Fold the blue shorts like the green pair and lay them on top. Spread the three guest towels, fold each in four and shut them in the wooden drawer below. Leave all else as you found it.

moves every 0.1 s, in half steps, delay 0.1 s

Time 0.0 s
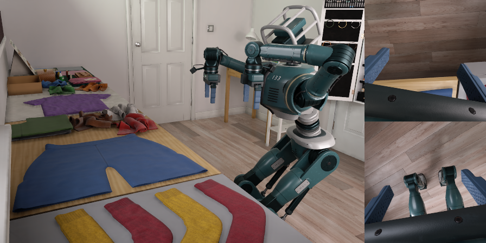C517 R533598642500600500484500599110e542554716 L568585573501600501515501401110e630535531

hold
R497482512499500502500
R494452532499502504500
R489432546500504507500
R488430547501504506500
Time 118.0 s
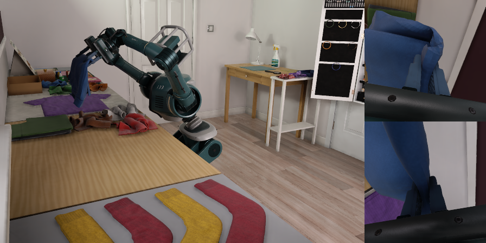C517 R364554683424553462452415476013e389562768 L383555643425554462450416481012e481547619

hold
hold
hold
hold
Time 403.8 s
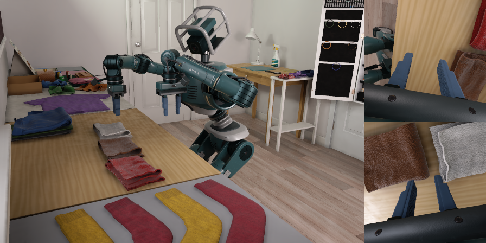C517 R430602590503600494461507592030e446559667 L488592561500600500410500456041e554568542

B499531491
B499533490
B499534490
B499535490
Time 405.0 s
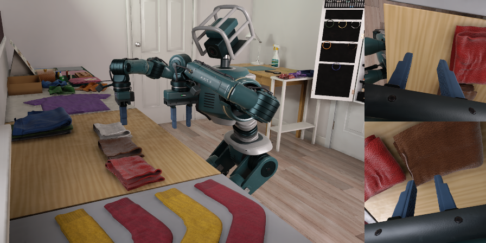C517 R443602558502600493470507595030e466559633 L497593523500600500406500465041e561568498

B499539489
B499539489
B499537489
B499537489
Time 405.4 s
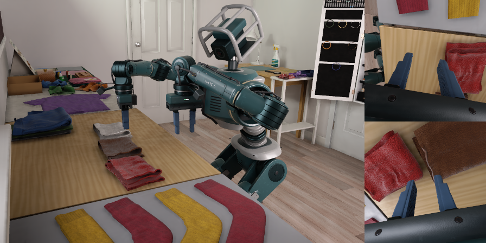C517 R447602545502600493473507596030e472559620 L500593509500600500405500468041e563568481

B499536489
B499534489
B499533490
B499532491
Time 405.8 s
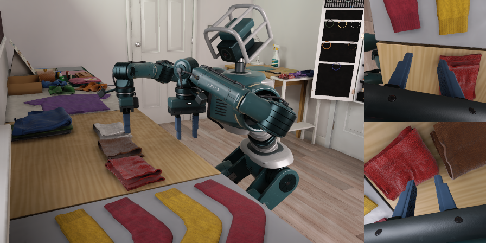C517 R450602534502600493477507597030e478559608 L502593496500600500404500472041e563568466

B499531491
B499529491
B499526492
B499524493
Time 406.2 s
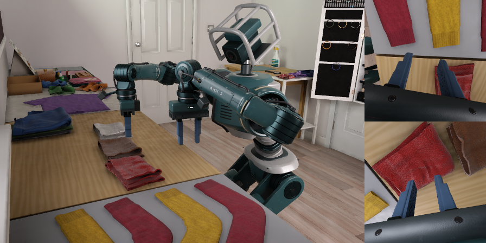C517 R452602525501600493479507598030e482559597 L503593485500600500403500474041e564568454

B499523493
B499520494
B500518495
B500515496
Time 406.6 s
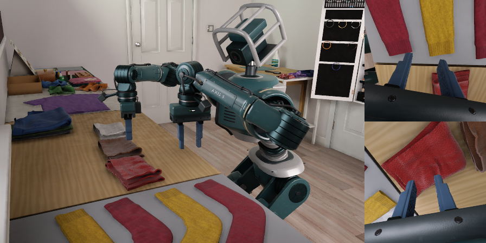C517 R454602518501600493481507598030e485559590 L504593477500600500403500476041e564568444

B500513496
B499511497
B499508497
B500505498
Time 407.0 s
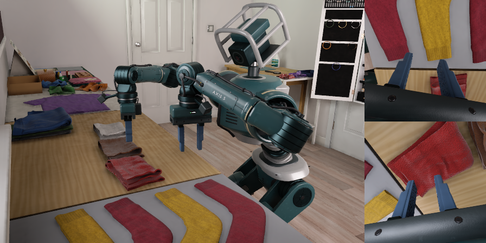C517 R454602514501600493482507598030e487559585 L504593473500600500403500477041e564568438

hold
hold
hold
R503500535
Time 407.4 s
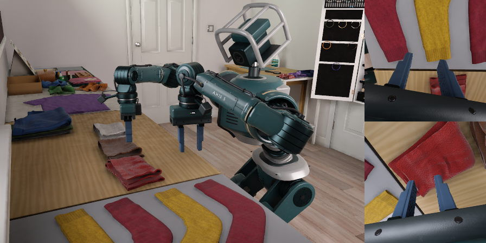C517 R454602514501600493482507598030e487559584 L504593472500600500403500477041e564568437

R504500570501498503503
R505498590499498504500
R509498592e472478611
R509498592501500503500
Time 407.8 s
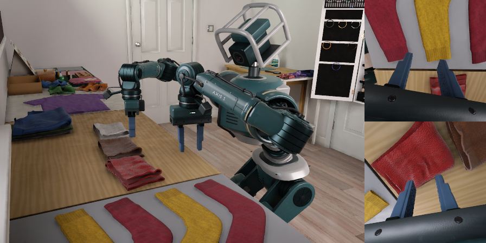C517 R455602529499600493481507598033e480556601 L504593472500600500403500478041e564568437

R508498594501498503500
R508500594501498503500
R509500592501498503503e504492596
R510500590501498503500
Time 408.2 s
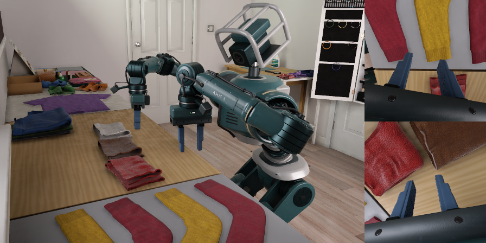C517 R457602549496600493480506598033e477553624 L504593472500600500403500477041e564568437

R510498590501500503504
R510500590501500503500
R509500588501498503500
R509500588e528506581
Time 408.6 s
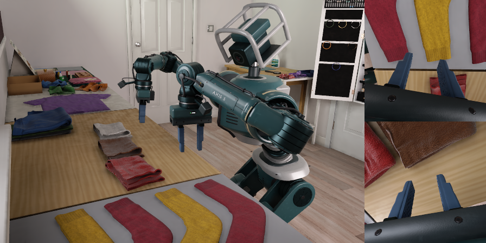C517 R459602569494600493479506598037e480553644 L504593472500600500403500477041e564568437

R510500586501498503500e533506577
R512500584e536512576
R510500583501500503504e538516573
R512500584502498504500
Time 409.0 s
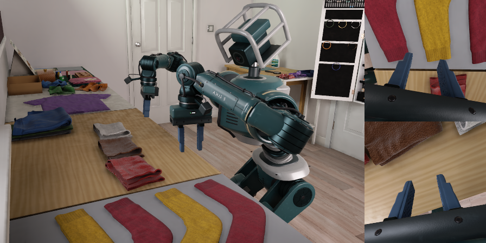C517 R461602588491599492478506597037e487555662 L504593472500600500403500477041e564568437

R512500584501498506500
R513502583502498508500
R513504585502496508503
R512506587502496508500
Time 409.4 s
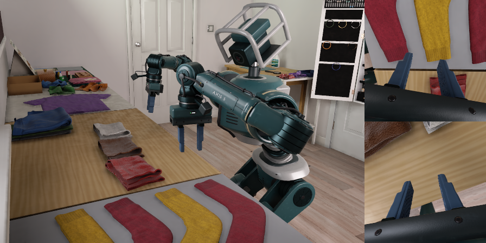C517 R463602607486599493476504597044e497561678 L504593472500600500403500477041e564568437

R514508588502496508500
R515510589501496510500
R517512588501496510504
R516514585502498508500
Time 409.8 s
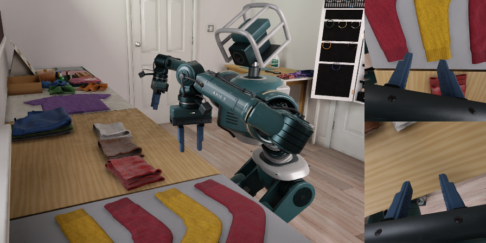C517 R466604627479597492473502596048e513570692 L504593472500600500403500477041e564568437

R514516584502498508500
R514518581501496510500
R516518578501496510504
R515518575502496508500e574552511
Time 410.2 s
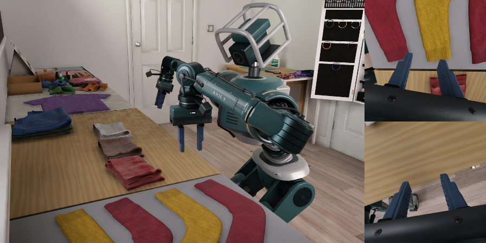C517 R469607645472596491470500595052e531581700 L504593472500600500403500477041e564568437

R513520571502496508500
R511520563499498509500
R512520558499498509503
R511522553501496510500
